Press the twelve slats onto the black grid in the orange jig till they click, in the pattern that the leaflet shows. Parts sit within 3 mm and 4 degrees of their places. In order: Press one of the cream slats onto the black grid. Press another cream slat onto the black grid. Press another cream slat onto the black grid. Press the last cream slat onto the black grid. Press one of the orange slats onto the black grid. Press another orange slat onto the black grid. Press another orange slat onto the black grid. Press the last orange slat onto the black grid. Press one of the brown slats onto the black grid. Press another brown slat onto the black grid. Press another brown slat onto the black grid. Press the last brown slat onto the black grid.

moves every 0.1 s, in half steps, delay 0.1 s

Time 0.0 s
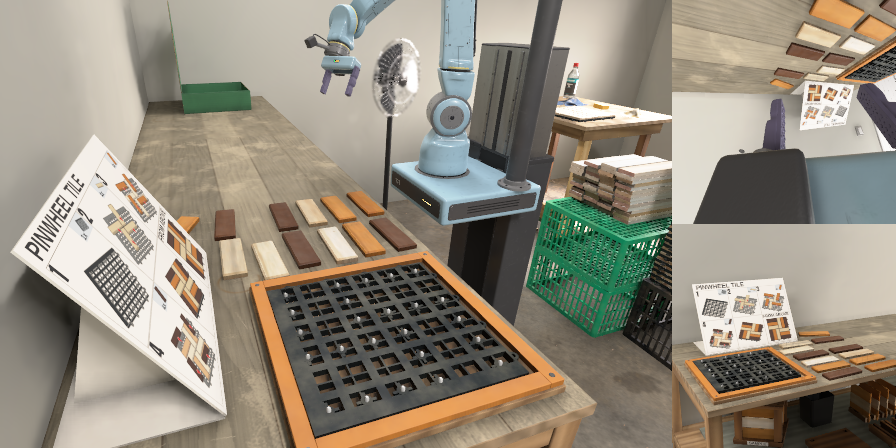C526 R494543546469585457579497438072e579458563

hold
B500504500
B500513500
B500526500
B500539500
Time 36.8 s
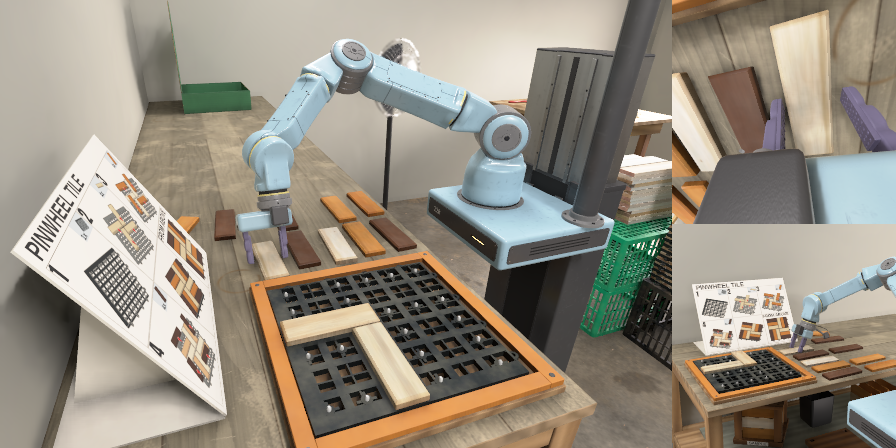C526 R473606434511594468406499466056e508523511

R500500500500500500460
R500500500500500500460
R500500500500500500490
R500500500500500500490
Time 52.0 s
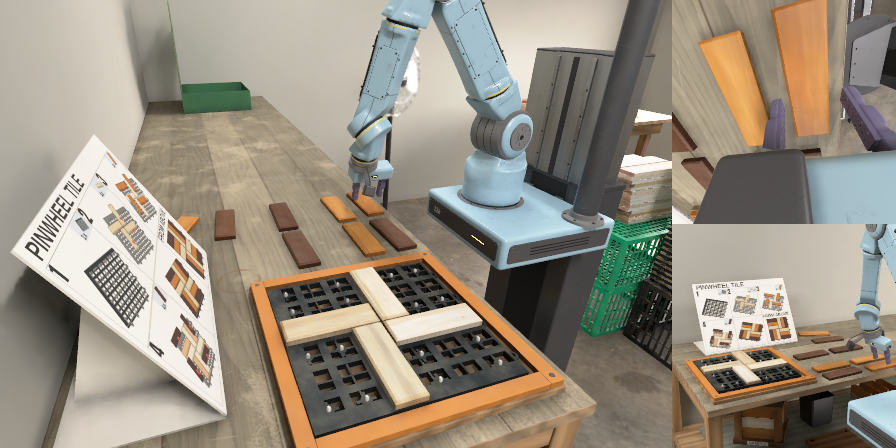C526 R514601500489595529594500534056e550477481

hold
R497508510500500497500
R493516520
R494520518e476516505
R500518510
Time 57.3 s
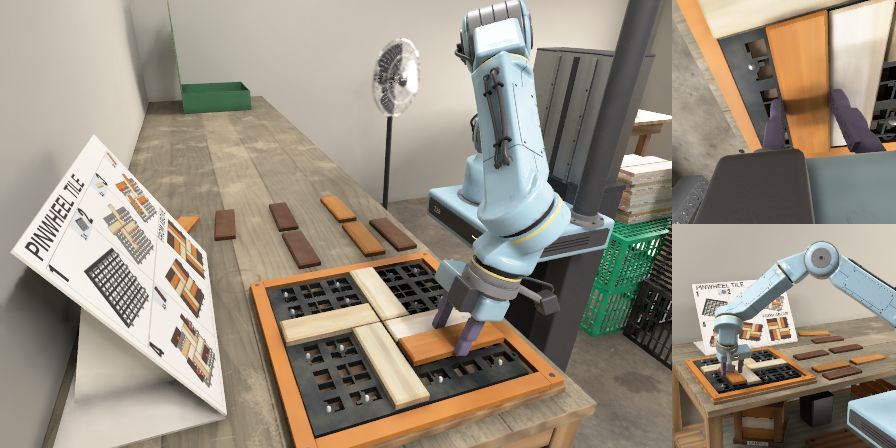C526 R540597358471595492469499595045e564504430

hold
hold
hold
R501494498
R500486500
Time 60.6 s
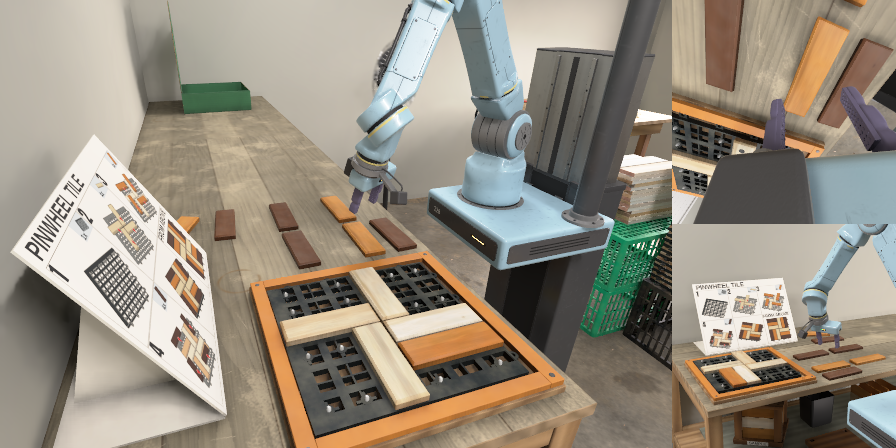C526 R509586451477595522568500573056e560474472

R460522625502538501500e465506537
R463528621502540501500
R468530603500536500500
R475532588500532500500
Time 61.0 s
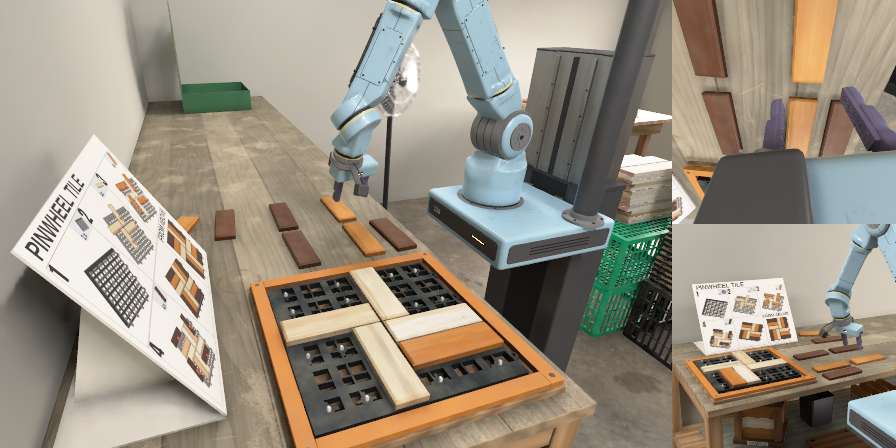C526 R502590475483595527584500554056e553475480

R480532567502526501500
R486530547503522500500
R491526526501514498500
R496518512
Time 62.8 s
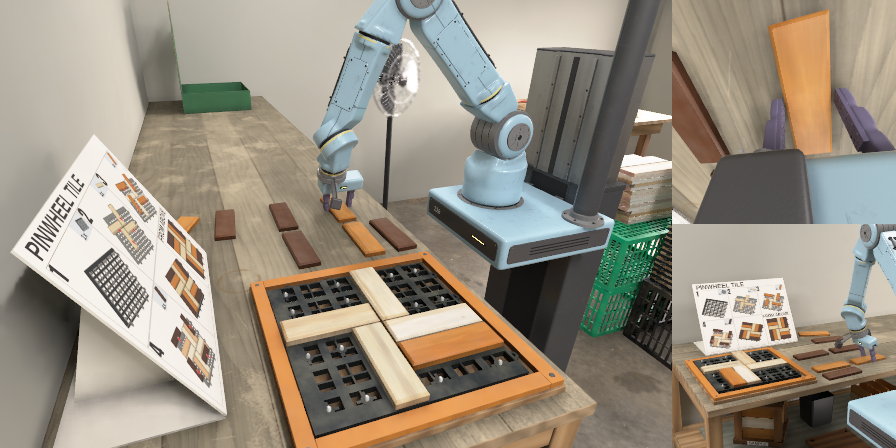C526 R496605495490594531594499533046e538485482

R500500500500500500490
R500500500500500500490
R500496500500500500490
R500478500
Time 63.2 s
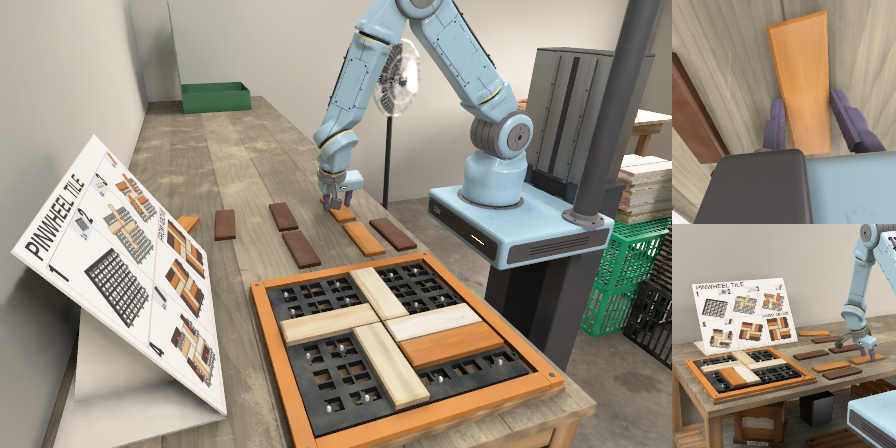C526 R496605496490594531594499533045e538485482

R501456496500498500500
R500440480500490500500
R498434459500478500500
R499440427500466500500
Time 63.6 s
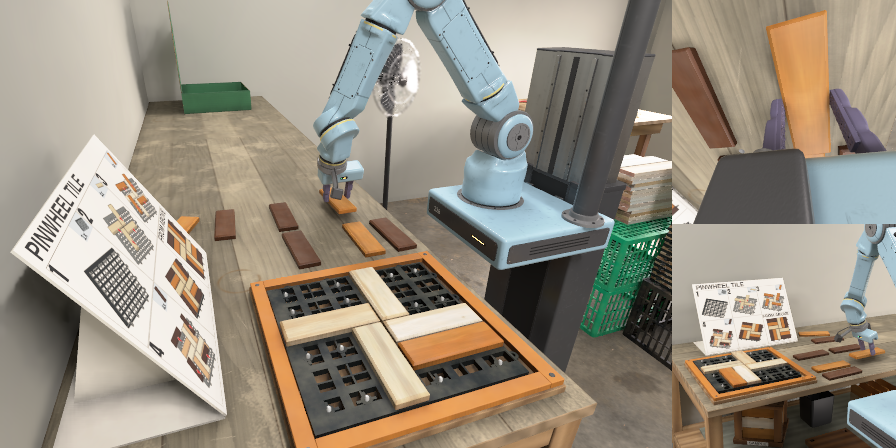C526 R496597494489595531593499536045e544480484

R498450402499458502500e537480490
R497462383499454502500e526490482
R497472379500454500500e516500472
R499482377500456500500e508506466
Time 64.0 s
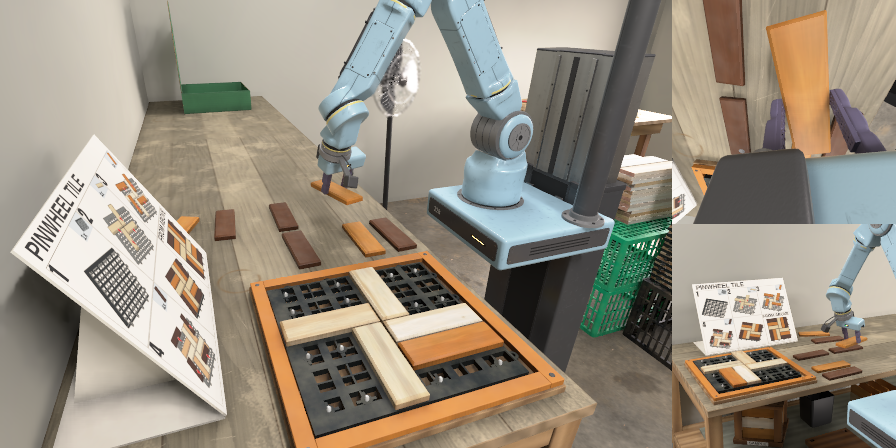C526 R495586474480595526579499562045e552475483

R501488374500456500500e502512464
R501492374499456502500
R501496377497456500500
R501500377498456499500
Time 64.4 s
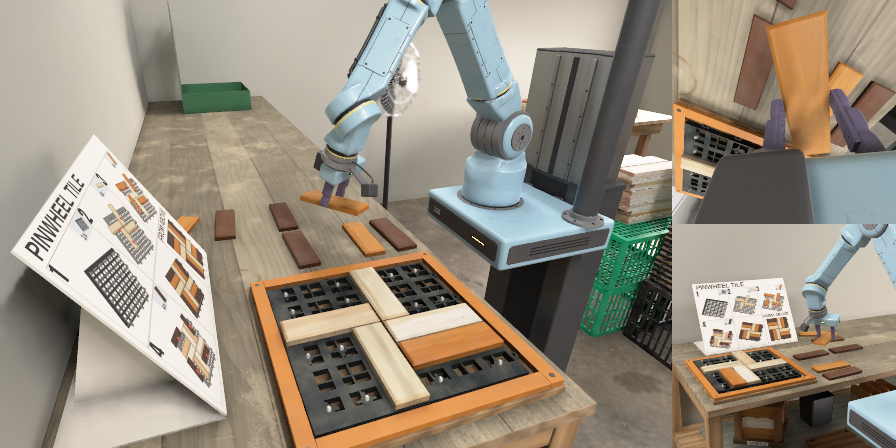C526 R495583450474594520558499582045e553477475

R501502377500456500500
R504506374499456502500
R504508376497456500500
R502512380497454500500
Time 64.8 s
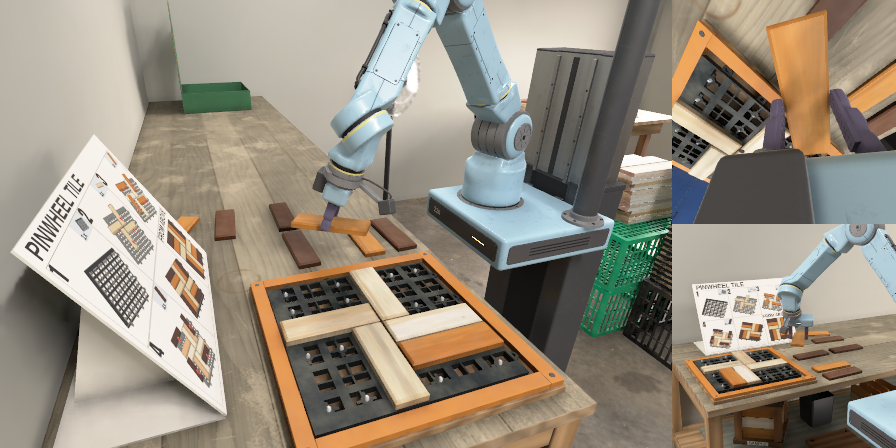C526 R495583420469595509523499597045e550484465

R502516380499452502500
R505520392499456502500e474550458
R505522412498462499500
R501522434498468499500
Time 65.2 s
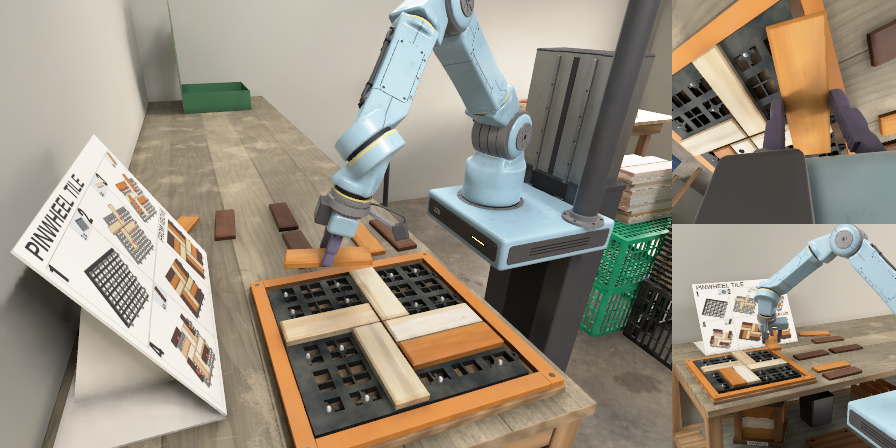C526 R495586397467594498493499600045e545494455

R502522454499474502500
R502520474499484502500
R501516488500492500500
R500508497500496500500
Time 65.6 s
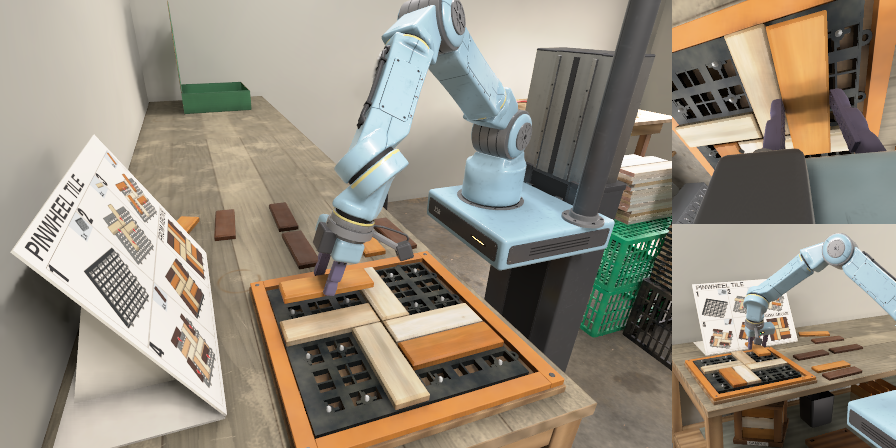C526 R496591384469595491471500596045e542500450

hold
R500500500
R500500500
R500502500
R493506500
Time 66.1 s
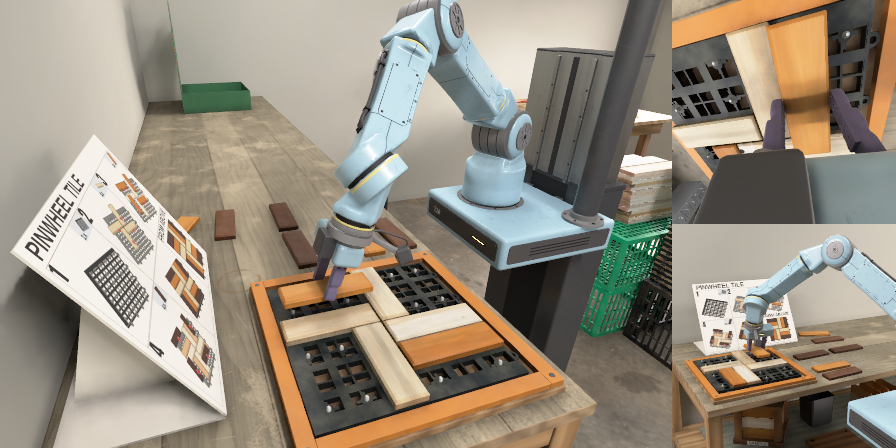C526 R496592383469595490469500595045e542501450

R488512496503500500500
R488516496
R494518498502500501500
R497514500
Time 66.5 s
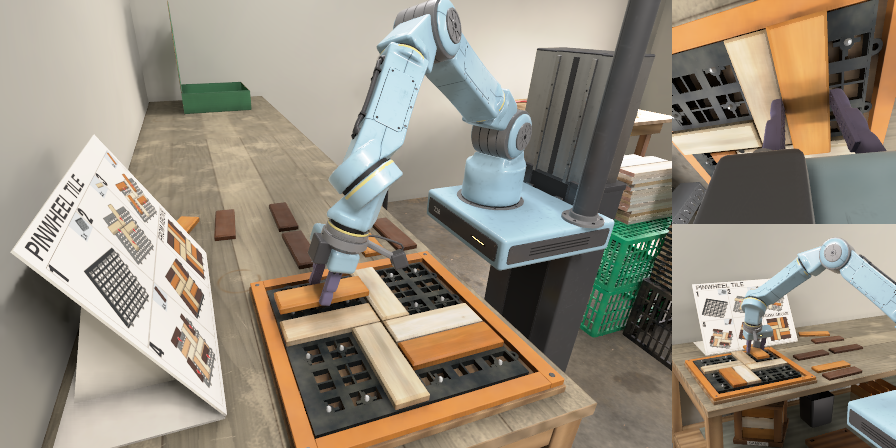C526 R494595382469595491469499595045e540504449

R500510500
R500506500
R500504500500500500510
R500502500500500500507
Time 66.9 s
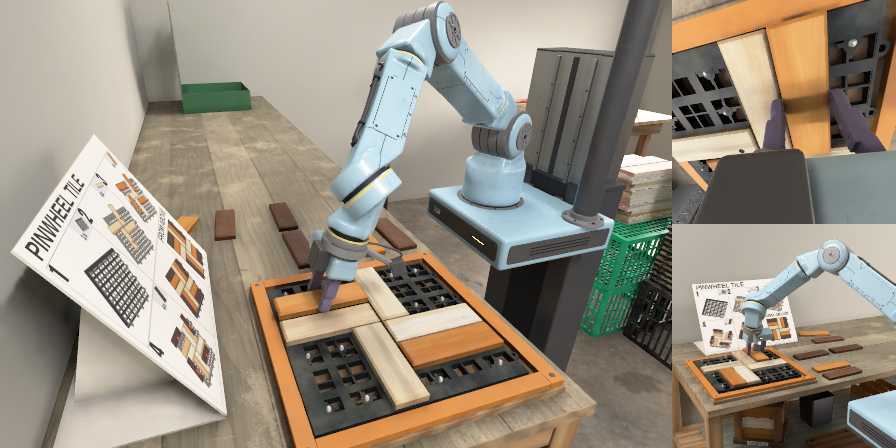C526 R494597382469595491469498595045e540505448

hold
hold
hold
R501494498
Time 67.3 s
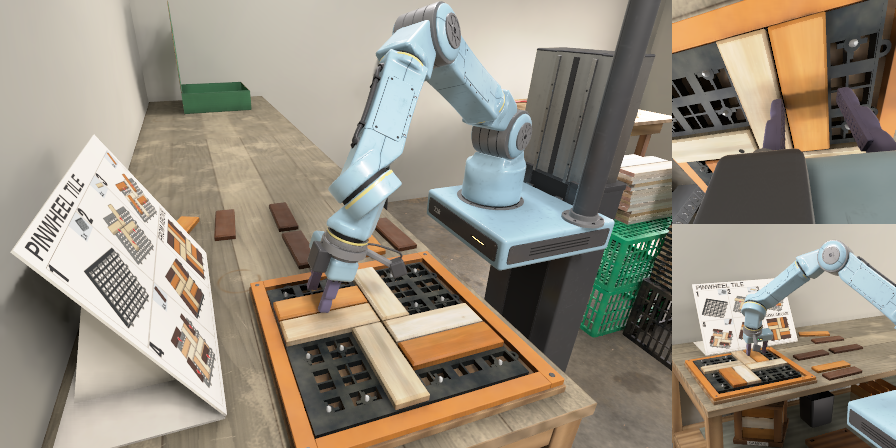C526 R494597382469595491469498595052e540505448

R501486498
R496488505
R492494514498500499474
R493504512
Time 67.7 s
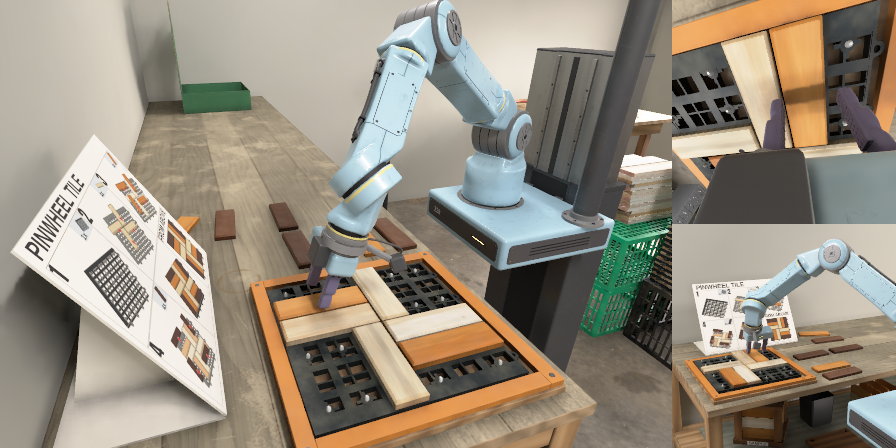C526 R493595383469595491469498595052e540504448

R497508508
R500516503
R500520503
R500522500
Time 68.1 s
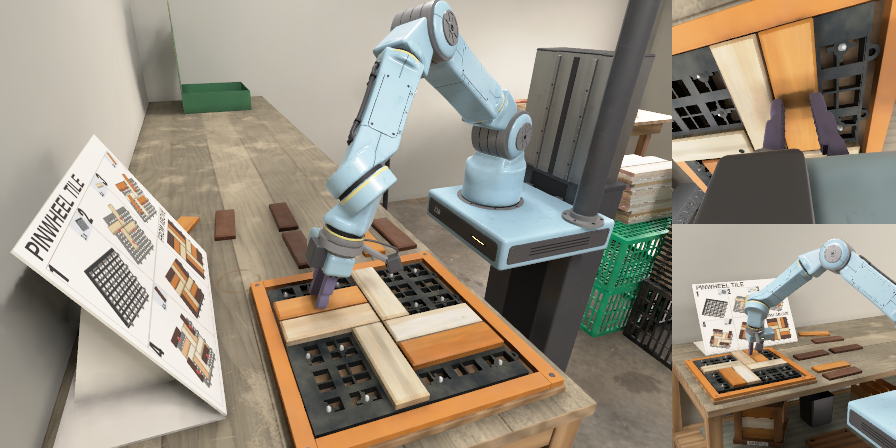C526 R493597384469595491469499595026e539504449

R500524500
R500526500
hold
hold
R500500500
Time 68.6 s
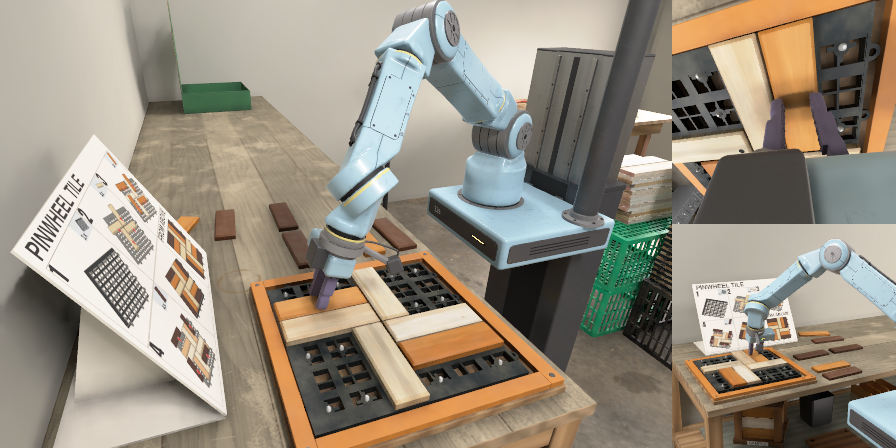C526 R493597384468594491469499595026e540504449

R498474503501498498500
R479450519504490501500
R458440541512480501486
R430454568517472500500
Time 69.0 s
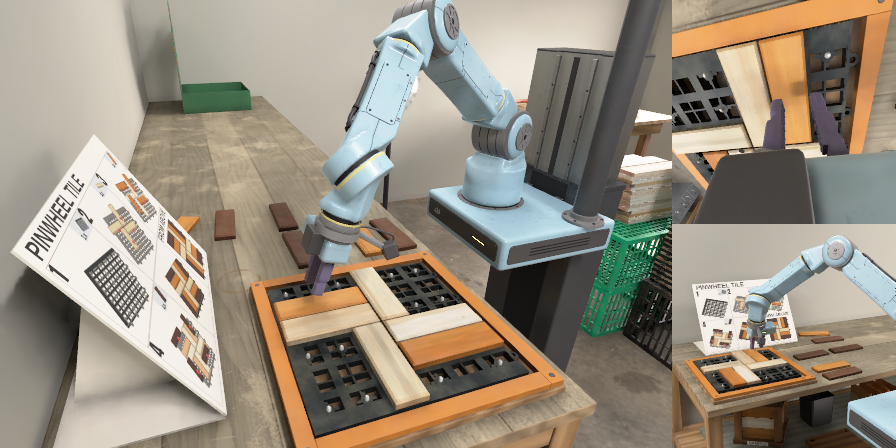C526 R490590387469595492464496593026e540502451

R414468583520466503500
R403476595520464507500e459498559
R404484593520466507500e460504558
R403488595517468507500
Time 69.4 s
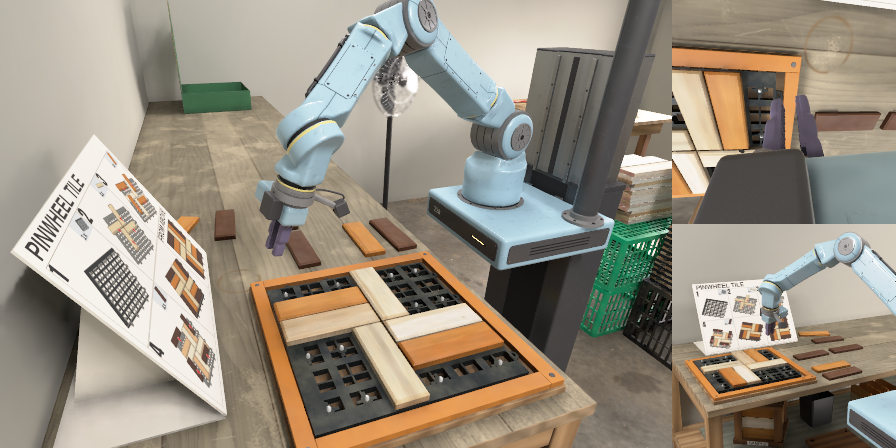C526 R472584406467595499443481580012e533500463

R403492595517470507500
R403496595517470510500
R401498594516470512500
R401500594515470513500
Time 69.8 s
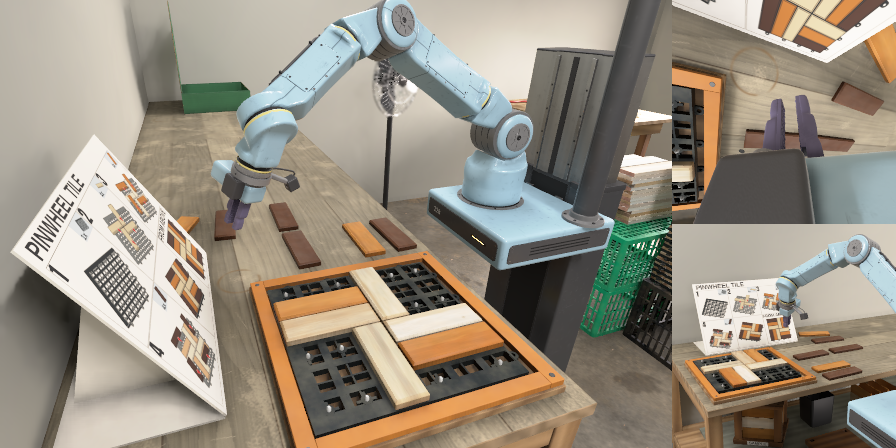C526 R451582426462592503428468562012e525502474

R402504596515470513500
R404508593515470513500
R405508592512470514500
R404514593511468516500e462544564
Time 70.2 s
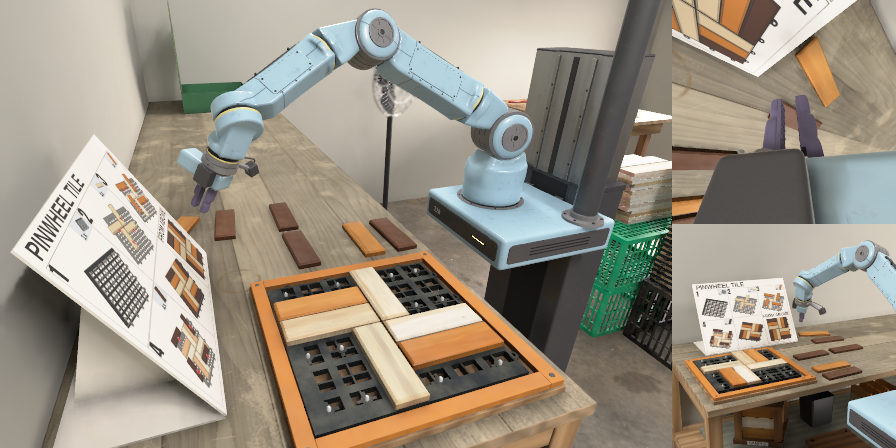C526 R430583447453588504420456540012e518507485

R407518593511468518500e464548565
R418522581510472517500
R432522565507476515500
R449526549505480514500
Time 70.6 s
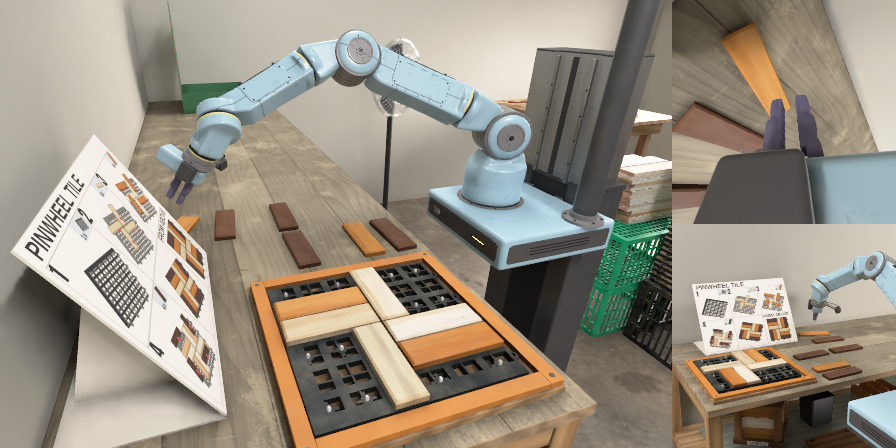C526 R413586464444583500419445520012e511518498

R464526535503484512500
R479524519502488507500
R491518508500494503500
R497510500
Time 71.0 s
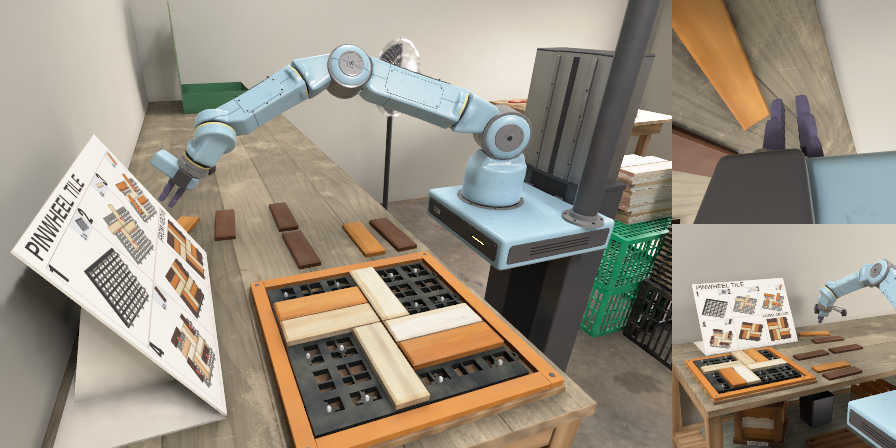C526 R405593473439579495421439507012e507525504

hold
hold
R500500500
R498500499
R496502489
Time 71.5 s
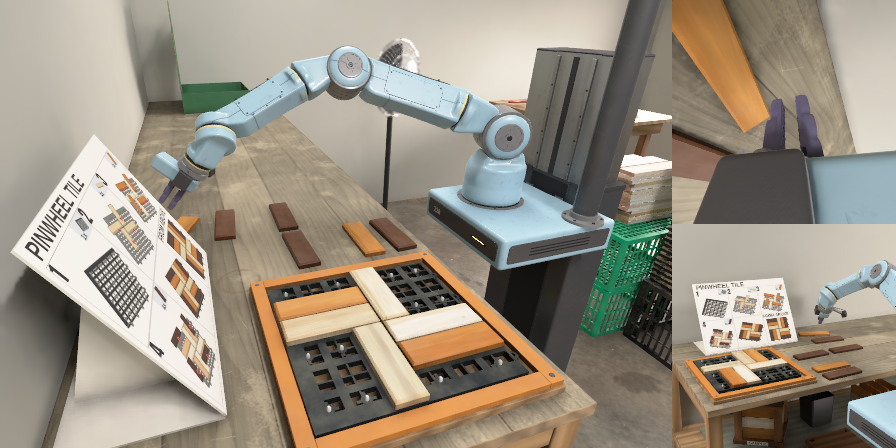C526 R405593473438579495421439507012e507526504

R489506477
R485514469
R484524468
R487534473
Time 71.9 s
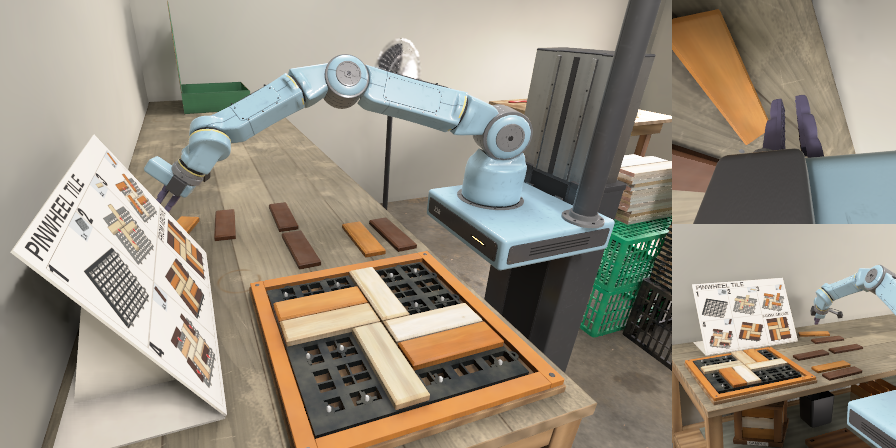C526 R402595469438579495421439507012e506530501

R491540478
R494534488
R499526494
R504516501
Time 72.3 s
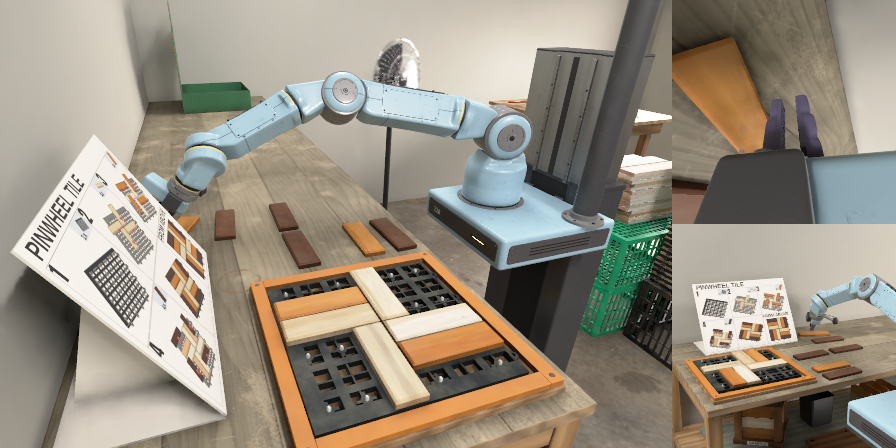C526 R400603464438579495421439507012e504538496

R510510500
R517504497
R524500498
R526500499
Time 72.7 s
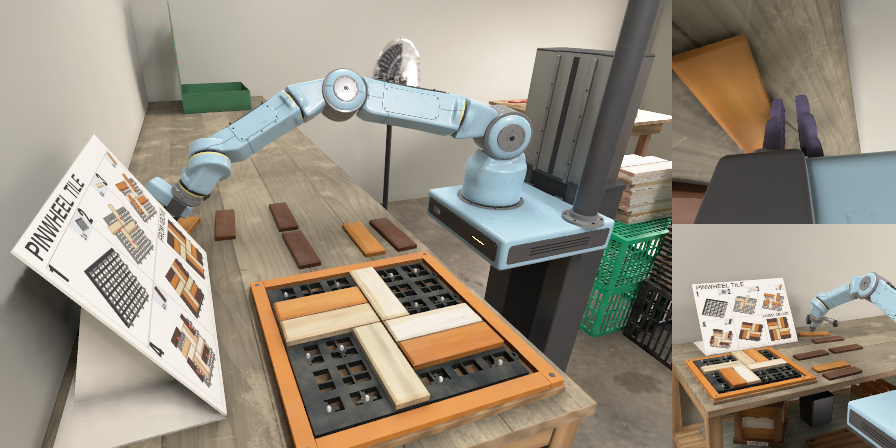C526 R402605464438578495421439507012e504537496

R523500499
R518500499
R513500500
R503496500
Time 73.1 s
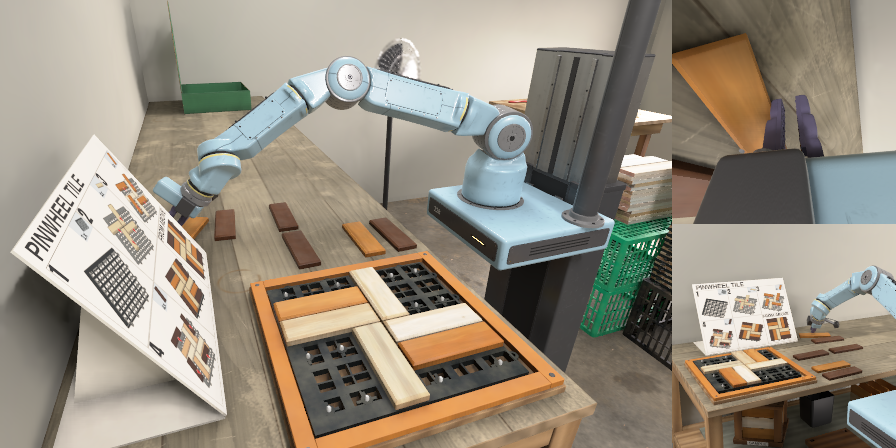C526 R407605463438578495421438507012e506530496

R494494501
R494496501
hold
hold
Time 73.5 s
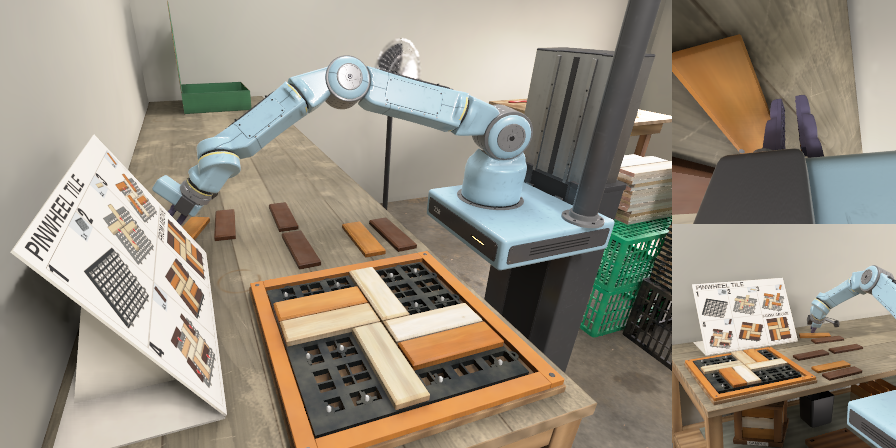C526 R407604463438578495421439507012e506530497

hold
R504484501498498496500
R510470503494496488500
R522464511488496479500
R534468515484494471540
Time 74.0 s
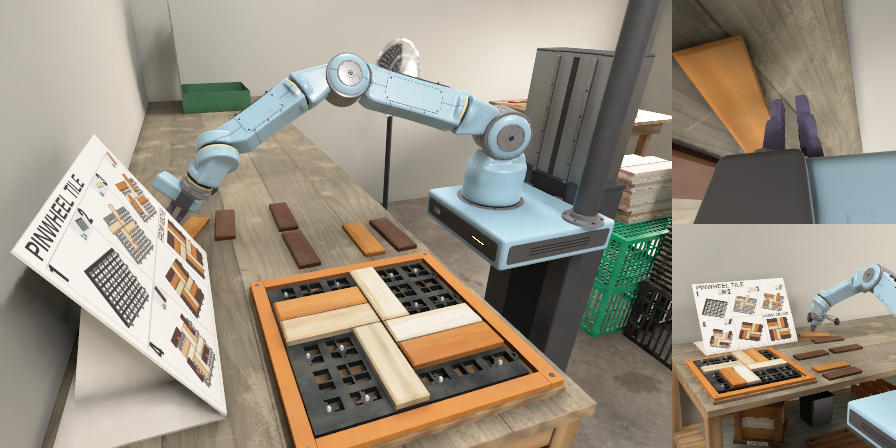C526 R408600464441581492419442507012e506529499

R543470519479492465540
R549474521477492461540
R547484520477492463500
R541492515481492469500
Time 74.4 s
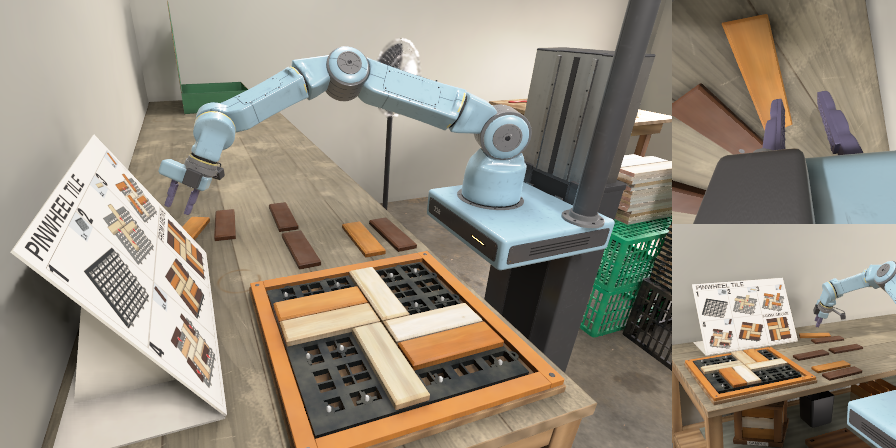C526 R416595467460589480408461510034e507527512

R529500511485494474500
R517506507487496480500
R510508503492498487500
R506510502496498492500
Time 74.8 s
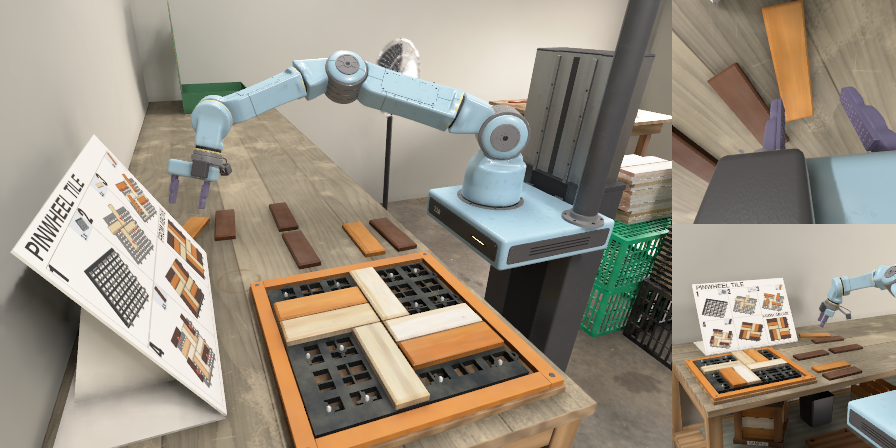C526 R424594470482592465402484509056e506530518

hold
hold
hold
hold
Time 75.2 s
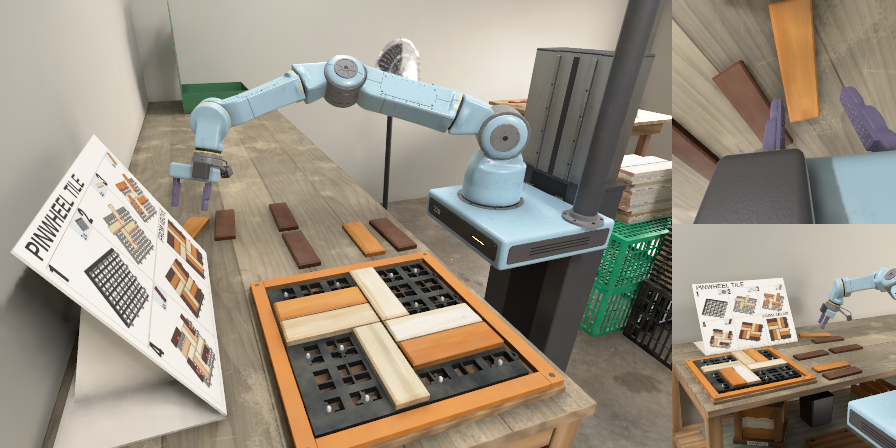C526 R424595470486592463401488508056e506532518

R500506490
R499512477503502500500
R498522469
R498528469503502500500
R500532480
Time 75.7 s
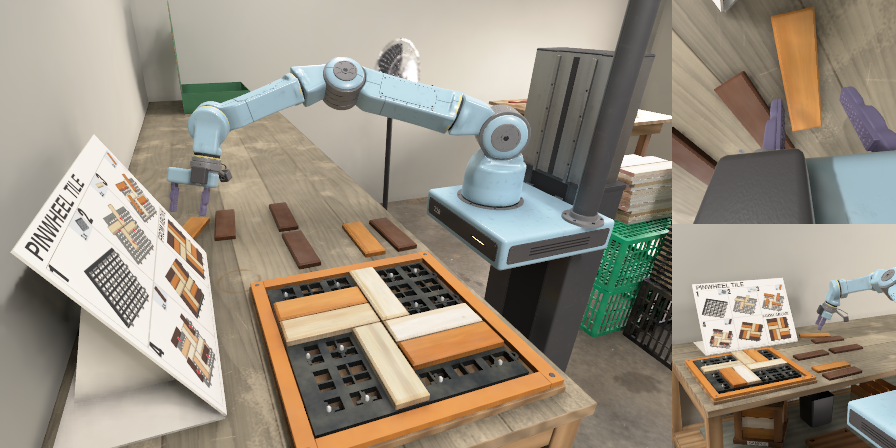C526 R424597466486592464401488509056e505534514

R500528487e495522496
R499528494
R496528495
R496518495
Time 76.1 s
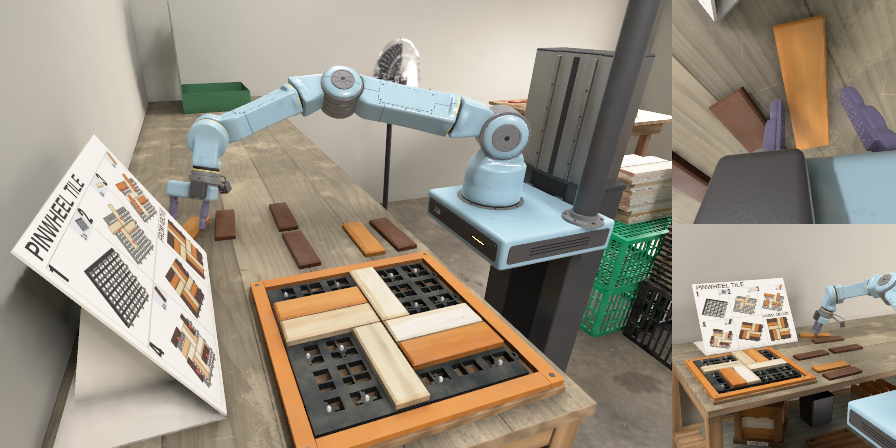C526 R424603463485593465401488509056e504538512

R498508499500500500460
R499502502500500500460
R500500500500500500460
R501500498500500500460
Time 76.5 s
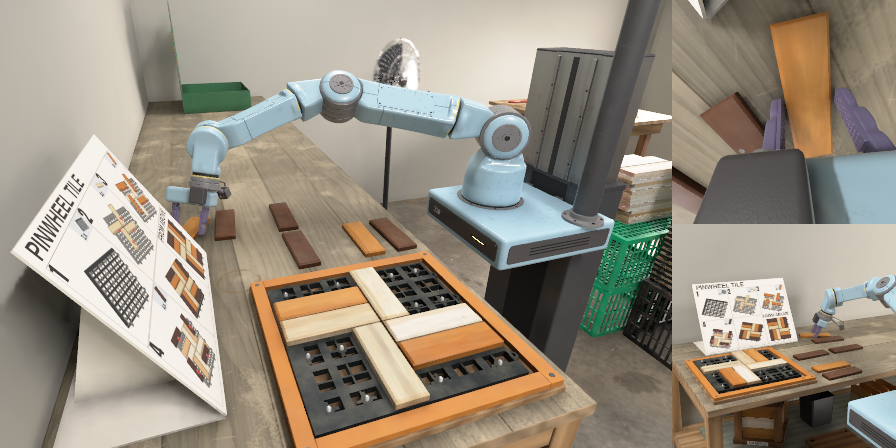C526 R423606462485593465401488509046e503540511

R500500500500500500490
R500500500500500500490
R500496500500500500490
R500478500
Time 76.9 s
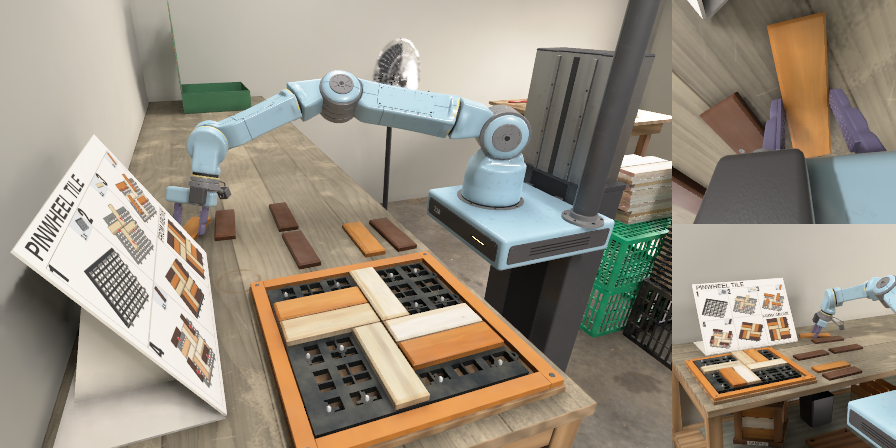C526 R423606462485593465401488509045e503540511

R504456501
R529444501
R556446502500496500500
R582450493498494499500
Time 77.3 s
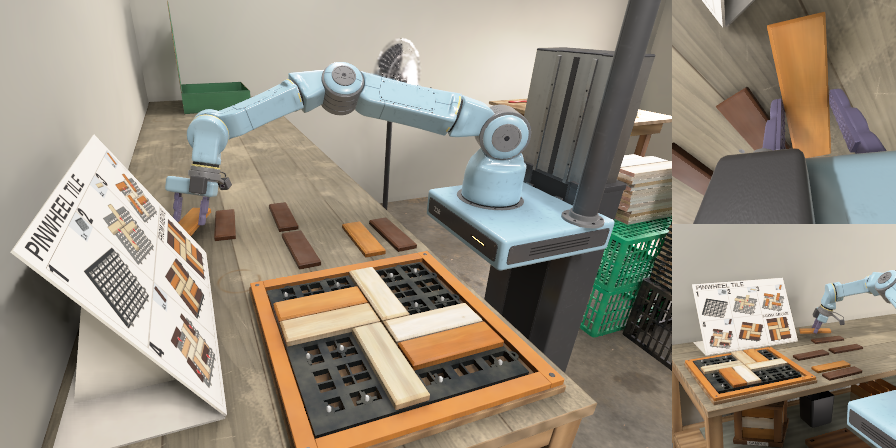C526 R426599462485593465401488509045e505533513

R597454480498492499500
R604460467500490500500
R608468458500490500500e538430516
R612476449500488497500
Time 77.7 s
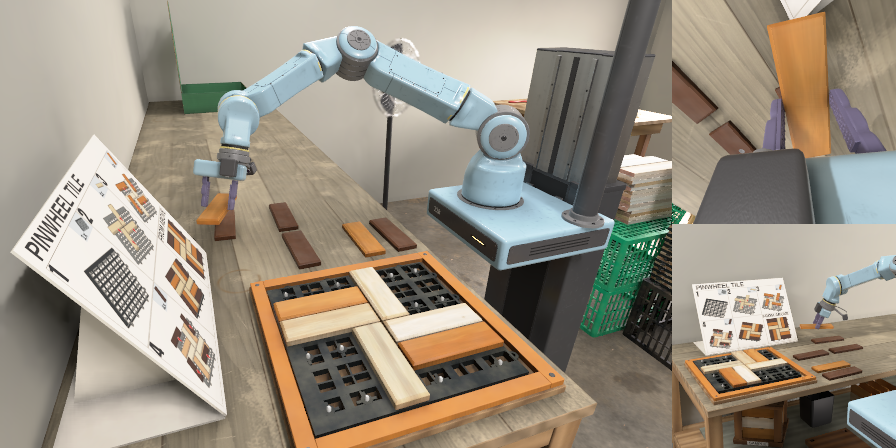C526 R445589459487592464401487504045e513515522

R609482446500488497500
R607486442500488500500
R608490438500488500500
R608492435500490500500
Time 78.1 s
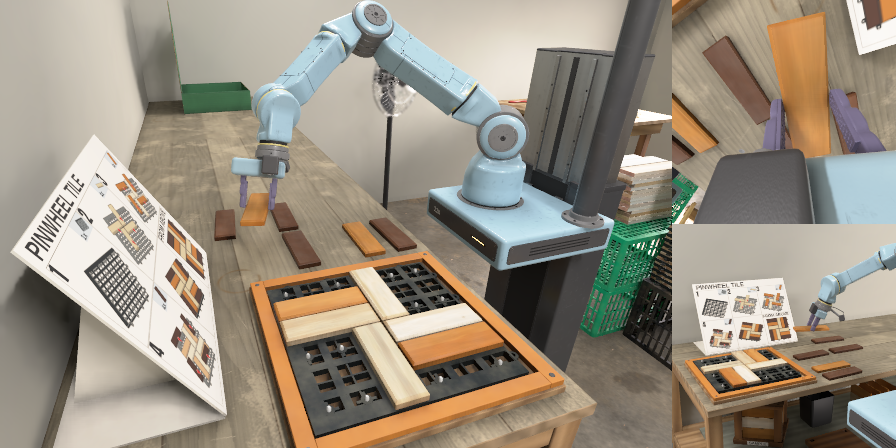C526 R468585447490592463401488496045e521502521

R606496434500490500500
R605500436500488500500
R603502434498488499500
R603506432498488499500
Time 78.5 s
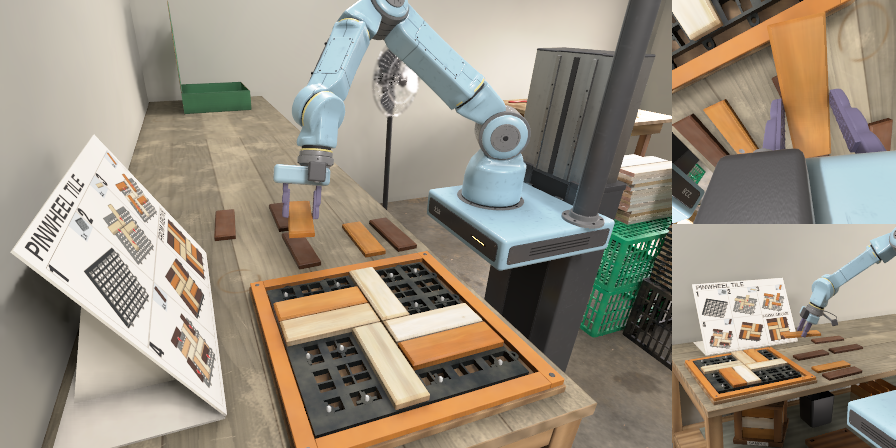C526 R489584434493592463401488489045e527492511

R604508430500488500500e520480435
R601512430500488500500
R598516431500488500500
R589520437500488500500
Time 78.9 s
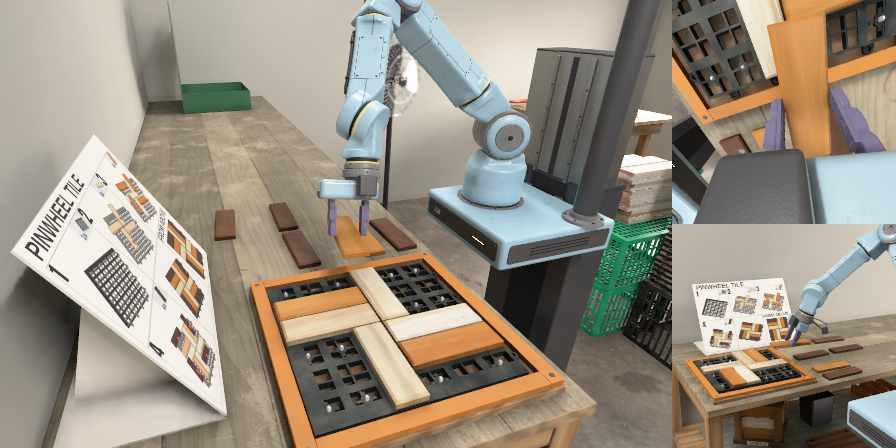C526 R513586417497592461403488479045e532488497

R575520446500488500500
R557522460500492500500
R543522469500494500500
R527520480500494500500
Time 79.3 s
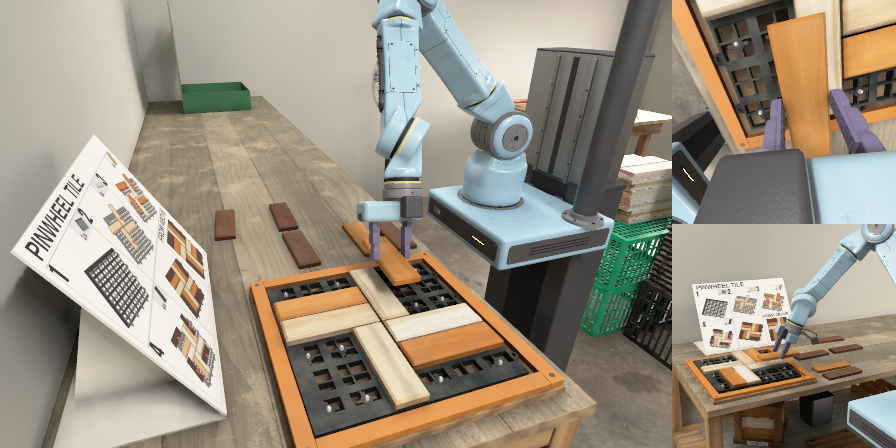C526 R529591405500592461405488471045e537486482

R512516491
R504510498
hold
hold
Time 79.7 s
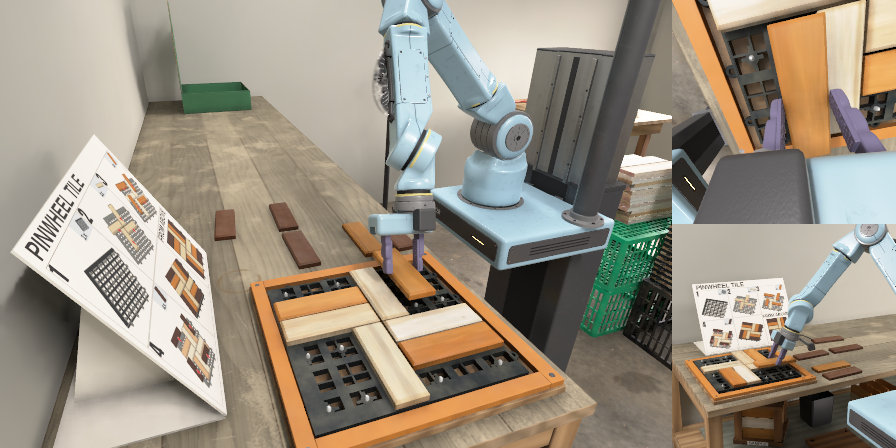C526 R533594402501592461406488469045e537488477

hold
R502506494
R504510488502500501500
R502514487
R502514494503500500500
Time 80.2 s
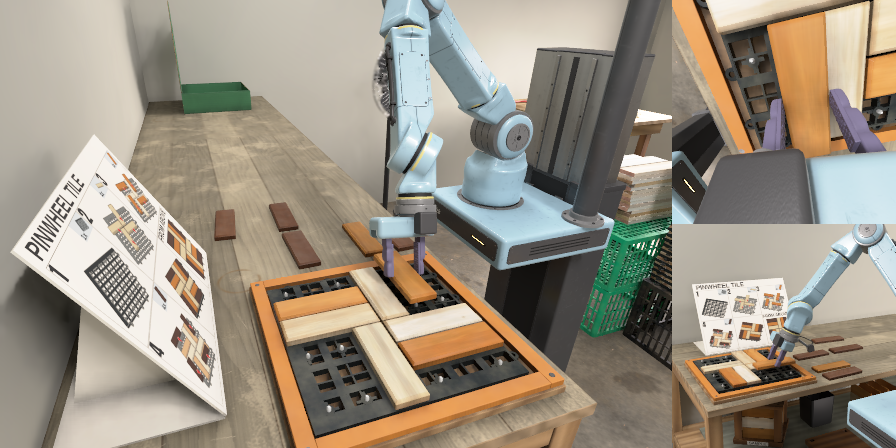C526 R533595402501592461406488469045e538488475

R498516499
R501514498
R501510498
R500506500500500500510
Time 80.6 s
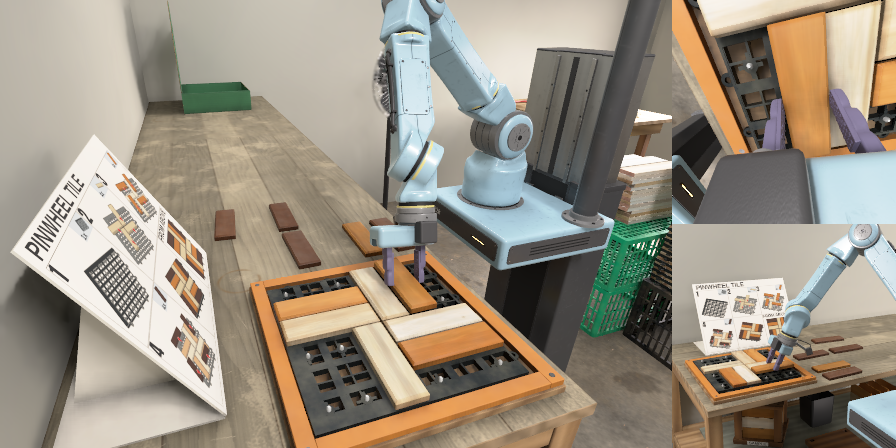C526 R533598400501593463406488469045e537490472

R499502502500500500507
hold
hold
R500498500
R500488500
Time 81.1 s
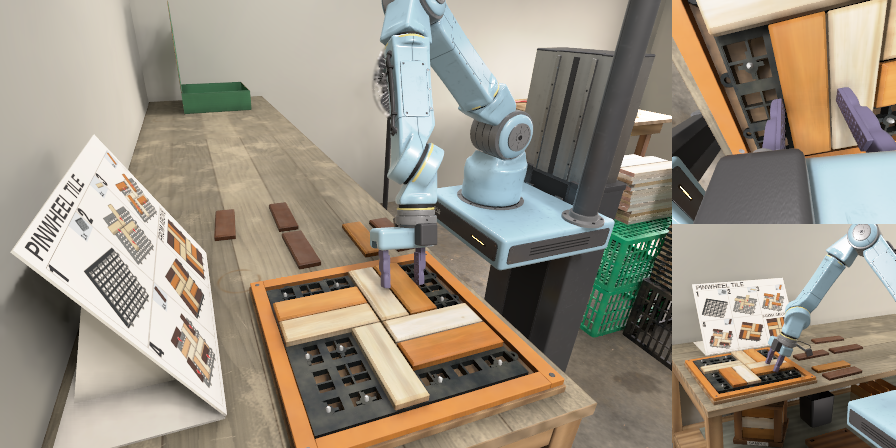C526 R534599400501593463406488469052e537490472

R500478500
R494482498503500490500
R489492492507500478474
R485504494506500482500
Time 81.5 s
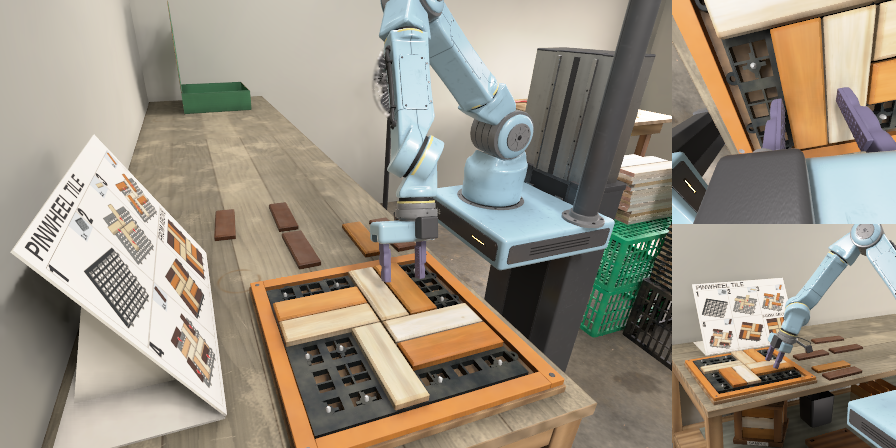C526 R534596400501593463406489468052e535491475

R494508495
R500512497
R498518499
R500516500
